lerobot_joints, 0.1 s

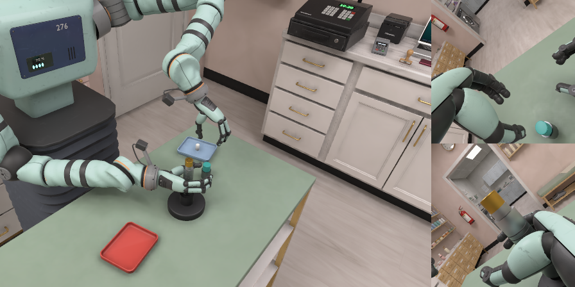R joints 21 -5 -23 83 -164 13 -110, 545 80 102, 34 94 0, 94 -34 0, 39, tips 14 14 104, 18 66 104, 4 64 103. L joints 103 56 -104 114 81 -82 132, 503 158 147, 1 -1 -100, -95 -31 0, 42, tips 12 -12 104, 20 -66 105, 5 -66 105. Torso joints 310. Base. Camera 887 -428 664, -42 68 -61, 80 59 10
{"right_j1.pos": 21.1, "right_j2.pos": -4.8, "right_j3.pos": -22.9, "right_j4.pos": 83.4, "right_j5.pos": -163.6, "right_j6.pos": 12.5, "right_j7.pos": -109.6, "right_grip.pos": 48, "right_thumb_x.pos": 13.9, "right_thumb_y.pos": 13.9, "right_thumb_z.pos": 104.5, "right_index_x.pos": 18.2, "right_index_y.pos": 66.1, "right_index_z.pos": 104.1, "right_middle_x.pos": 3.9, "right_middle_y.pos": 64.4, "right_middle_z.pos": 103.1, "left_j1.pos": 102.7, "left_j2.pos": 55.8, "left_j3.pos": -104.2, "left_j4.pos": 113.9, "left_j5.pos": 81.5, "left_j6.pos": -82.3, "left_j7.pos": 132.3, "left_grip.pos": 52, "left_thumb_x.pos": 12.2, "left_thumb_y.pos": -12.0, "left_thumb_z.pos": 104.4, "left_index_x.pos": 19.8, "left_index_y.pos": -66.1, "left_index_z.pos": 105.3, "left_middle_x.pos": 5.3, "left_middle_y.pos": -66.4, "left_middle_z.pos": 105.3, "t1.pos": 310.0, "forward.pos": 0.0, "left.pos": 0.0, "turn_left.pos": 0.0}

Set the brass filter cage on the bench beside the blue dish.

{"right_j1.pos": 18.4, "right_j2.pos": 0.8, "right_j3.pos": -24.1, "right_j4.pos": 89.2, "right_j5.pos": -161.7, "right_j6.pos": 13.8, "right_j7.pos": -107.9, "right_grip.pos": 59, "right_thumb_x.pos": 13.0, "right_thumb_y.pos": 9.6, "right_thumb_z.pos": 103.9, "right_index_x.pos": 17.7, "right_index_y.pos": 68.7, "right_index_z.pos": 104.9, "right_middle_x.pos": 3.1, "right_middle_y.pos": 68.9, "right_middle_z.pos": 105.0, "left_j1.pos": 105.8, "left_j2.pos": 58.2, "left_j3.pos": -101.6, "left_j4.pos": 114.3, "left_j5.pos": 85.3, "left_j6.pos": -80.9, "left_j7.pos": 123.2, "left_grip.pos": 52, "left_thumb_x.pos": 12.3, "left_thumb_y.pos": -11.6, "left_thumb_z.pos": 104.4, "left_index_x.pos": 19.8, "left_index_y.pos": -66.3, "left_index_z.pos": 105.2, "left_middle_x.pos": 5.6, "left_middle_y.pos": -66.7, "left_middle_z.pos": 105.3, "t1.pos": 311.8, "forward.pos": 0.0, "left.pos": 0.0, "turn_left.pos": 0.0}
